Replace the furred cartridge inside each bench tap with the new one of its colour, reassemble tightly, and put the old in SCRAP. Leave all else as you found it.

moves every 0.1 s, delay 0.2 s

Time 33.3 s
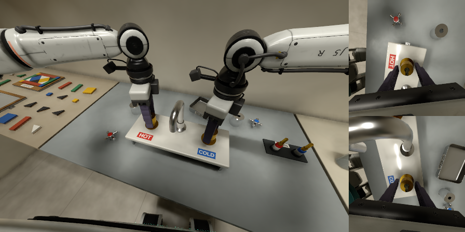C546 R532587314500600500575500567057e601508284 L478587331500600500519500598058e408521304

R500499500500558500500 L499500500500558500500
R500500500500558500500 L500501500500558500500e500505501
R500500500500558500500 L500500500500558500500
R500500500500558500500e493485495 L500499500500558500500
R500500500500554500470 L500500500500554500469
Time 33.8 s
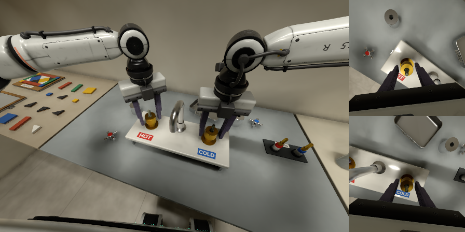C546 R532587314500600500596500473057e599503283 L478587331500600500593500536058e407524304

R500499500500534500500 L500500500500534500500
R500500500500509499500 L500500500500509500500e499497499
R500500500500478500500 L500500500500478500500
R500500500500453500500 L500500500500453500500
R500500500500443500500 L500500500500444500500e500495499
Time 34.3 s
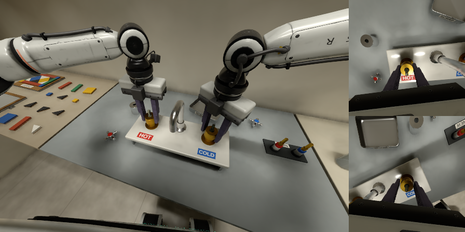C546 R532587314500600500566500425040e596498281 L478587331500600500598500480040e407525305

R500500500500442500500 L500500500501442500500
R500500500500442500500e504510503 L500500500501442500500
R500500500500442500500 L500500500501442500500e501493499
R500500500500442500500 L500500500501442500500
R500500500500442500500 L500500500501442500500
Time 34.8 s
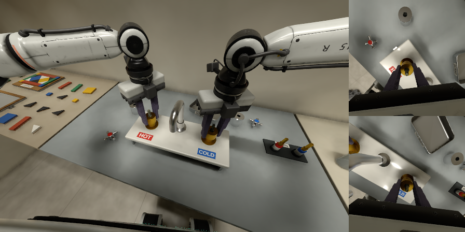C546 R532587314500600500594500534040e600506283 L478587331500600500555500583040e408522304

R500500500500442500500 L500500500501442500500e500492498
R500500500500442500500 L500500500501442500500
R500500500500442500500e502508502 L500500500501442500500
R500500500500442500500 L500500500501442500500
R500500500500442500500 L500500500500442501500e502490498
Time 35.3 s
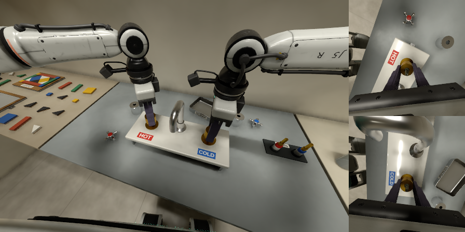C546 R532587314500600500522500598040e601511285 L478587331500600500459500591040e408519304

R500500500500442500500 L500500500500442501500
R500500500500442500500 L500500500500442501500
R500500500500442500500e501506502 L500500499500442501500e502492498
R500500500500442500500 L500500499500442501500
R500500500500442500500 L500500499500442501500
